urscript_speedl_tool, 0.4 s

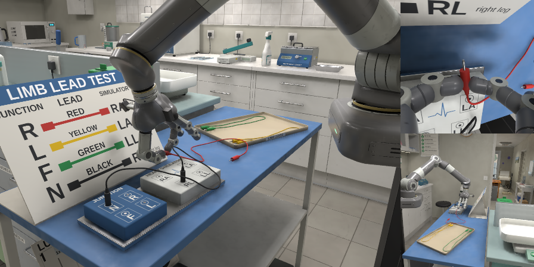R -88 343 822, 21 94 27, 57 -34 75, 6, tips 0 -17 157, 30 97 176, 0 12 159, -30 100 175. Base. Camera 409, 0 33 94, 100 -1 0

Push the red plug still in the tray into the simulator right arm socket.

speedl(in_tool([-0.007, 0.002, 0.022, 0.00, 0.00, 0.00]), a=5)
rq_move(255)
set_thumb([0.000, 0.000, 0.000])
set_index([0.000, 0.000, 0.000])
set_middle([0.000, 0.000, 0.000])
set_ring([0.000, 0.000, 0.000])
set_base([0.000, 0.000, 0.000])
